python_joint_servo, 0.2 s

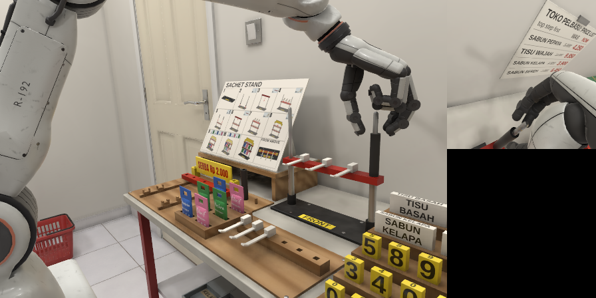R joints 8 20 79 -45 61 39, 745 -160 251, 8 2 -100, 64 -77 3, 37, tips 21 37 177, 34 95 178, 9 95 178, -14 57 93, -30 56 83. Torso joints 382. Base. Camera 89 -515 376, 57 79 -22, 80 -60 -7
arm.servo_j([0.136, 0.340, 1.374, -0.786, 1.067, 0.680])
arm.gripper.move(0.037)
arm.move_thumb(0.021, 0.037, 0.177)
arm.move_index(0.034, 0.095, 0.178)
arm.move_middle(0.009, 0.095, 0.178)
arm.move_ring(-0.014, 0.057, 0.093)
arm.move_little(-0.030, 0.056, 0.083)
torso.move(0.382)
base.move(0.000, 0.000, 0.000)

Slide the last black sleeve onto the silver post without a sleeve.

arm.servo_j([0.128, 0.313, 1.316, -0.792, 1.164, 0.608])
arm.move_thumb(0.021, 0.038, 0.177)
arm.move_middle(0.009, 0.096, 0.178)
arm.move_ring(-0.014, 0.057, 0.094)
